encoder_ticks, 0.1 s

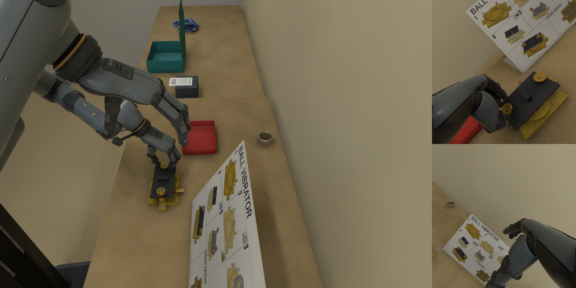R joints 75 73 -30 112 -101 101 -129, 482 -149 474, 0 0 -100, 100 0 0, 96, tips 17 -13 122, 29 106 123, 6 107 125, -18 107 121. L joints 0 47 -37 128 13 -64 40, 461 163 68, 0 0 -100, -96 26 0, 27, tips 17 -24 124, 25 -68 125, 6 -66 124, -13 -42 57. Torso joints 753. Base. Camera 553 -529 778, 9 73 -68, 99 -12 -1
2897,2883,1703,3325,902,3193,579,96,17,-13,122,29,106,123,6,107,125,-18,107,121,2042,2582,1633,3508,2196,1315,2499,27,17,-24,124,25,-68,125,6,-66,124,-13,-42,57,753,0,0,2048

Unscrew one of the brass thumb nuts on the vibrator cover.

2896,2884,1703,3324,903,3192,577,96,17,-13,122,29,106,124,6,107,125,-18,107,121,2130,2728,1617,3493,2530,1466,2176,34,17,-20,123,26,-72,125,6,-71,124,-13,-40,63,753,0,0,2048
